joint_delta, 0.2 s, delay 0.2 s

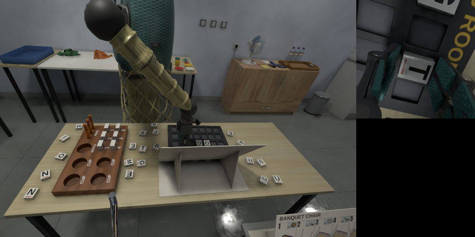R joints 99 10 41 104 -93 -42 -159, 616 34 38, 0 0 -100, 94 -35 0, 52. Torso joints 831. Base. Camera 1206 -333 705, -71 38 -59, 41 91 9

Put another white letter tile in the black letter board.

R523529505527504489588497 T501 B500500500
